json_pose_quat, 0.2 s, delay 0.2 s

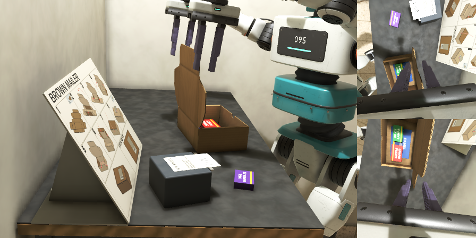R 485 -214 1112, 11 -3 -99, 95 -28 12, 34. L 561 43 1112, 12 -3 -99, 95 -28 12, 34. Camera 1147 878 1282, -50 -81 -30, -86 51 4
{"right": {"position": [0.485, -0.214, 1.112], "rotation": [0.045, 0.799, 0.598, 0.037], "gripper": 0.034}, "left": {"position": [0.561, 0.043, 1.112], "rotation": [0.048, 0.799, 0.598, 0.037], "gripper": 0.034}}

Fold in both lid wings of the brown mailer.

{"right": {"position": [0.486, -0.211, 1.058], "rotation": [-0.008, 0.800, 0.600, -0.005]}, "left": {"position": [0.561, 0.046, 1.059], "rotation": [-0.003, 0.798, 0.602, -0.004]}}
